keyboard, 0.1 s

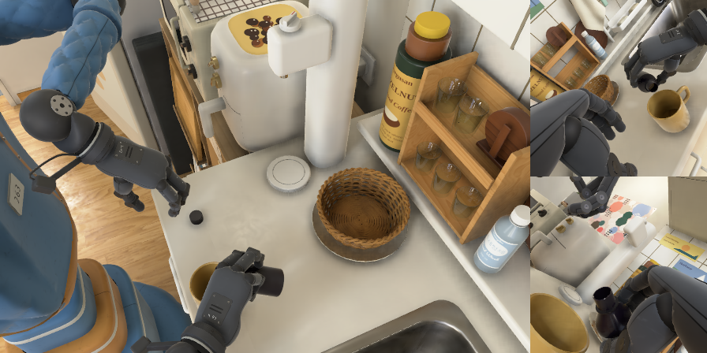R -63 688 319, 37 74 56, 28 -67 69, 40, tips 17 17 123, 26 74 125, 6 74 124, -14 43 56. L -213 611 417, 0 100 0, -100 0 5, 42, tips 16 -17 123, 26 -76 124, 6 -76 124, -13 -40 66. Camera 1673, -4 79 61, 100 5 0

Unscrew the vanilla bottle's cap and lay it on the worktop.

R> x15
